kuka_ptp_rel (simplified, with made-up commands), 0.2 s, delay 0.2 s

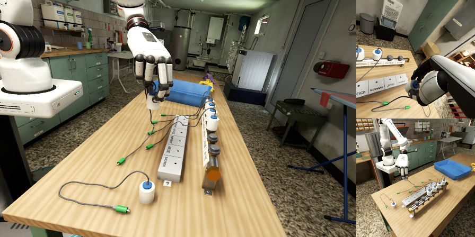R joints 11 2 122 -57 43 66, 560 -178 251, 1 -1 -100, 56 -83 1, 31, tips 21 41 176, 34 93 178, 8 95 177, -14 62 79, -31 59 72. Torso joints 501. Base. Camera 577 -721 421, 12 90 -42, 99 -7 12

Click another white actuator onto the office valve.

PTP_REL {A1 -0.55, A2 7.25, A3 -7.64, A4 -0.05, A5 0.72, A6 -0.04}
GRIP(16.4)
